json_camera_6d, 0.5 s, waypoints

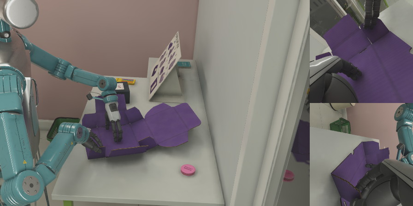R -225 180 1486, 54 63 56, -28 -50 82, 11, tips 16 33 124, 22 60 125, 4 59 125. L -191 135 1668, -7 90 43, -48 -41 78, 96, tips 15 9 123, 21 -103 125, 4 -104 125. Base. Camera 933, 5 -88 -47
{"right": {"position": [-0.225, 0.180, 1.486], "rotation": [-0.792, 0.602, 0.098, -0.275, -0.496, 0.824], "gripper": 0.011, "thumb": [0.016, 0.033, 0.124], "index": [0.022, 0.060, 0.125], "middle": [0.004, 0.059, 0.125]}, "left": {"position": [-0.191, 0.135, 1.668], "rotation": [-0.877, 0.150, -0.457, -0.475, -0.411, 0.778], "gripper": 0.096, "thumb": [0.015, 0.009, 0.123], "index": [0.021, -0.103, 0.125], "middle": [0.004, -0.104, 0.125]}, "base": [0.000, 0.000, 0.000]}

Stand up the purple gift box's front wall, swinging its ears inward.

{"right": {"position": [-0.224, 0.181, 1.487], "rotation": [-0.793, 0.601, 0.097, -0.275, -0.496, 0.823], "gripper": 0.000, "thumb": [0.015, 0.041, 0.124], "index": [0.022, 0.052, 0.125], "middle": [0.004, 0.052, 0.125]}, "left": {"position": [-0.194, 0.145, 1.675], "rotation": [-0.874, 0.138, -0.466, -0.475, -0.442, 0.761], "gripper": 0.082, "thumb": [0.015, 0.004, 0.124], "index": [0.021, -0.103, 0.125], "middle": [0.004, -0.104, 0.126]}, "base": [0.000, 0.000, 0.000]}
